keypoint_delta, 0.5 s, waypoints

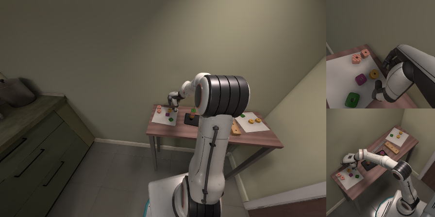R 73 629 676, -7 100 -4, -34 1 94, 27, tips 23 33 155, 24 101 157, 9 62 105, -14 57 94, -30 55 84. Base. Camera 683, 0 69 73, 100 0 0

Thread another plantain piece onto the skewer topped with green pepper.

R488523507501500497493499504t500499500i500500500m500500500r500500500l500500500
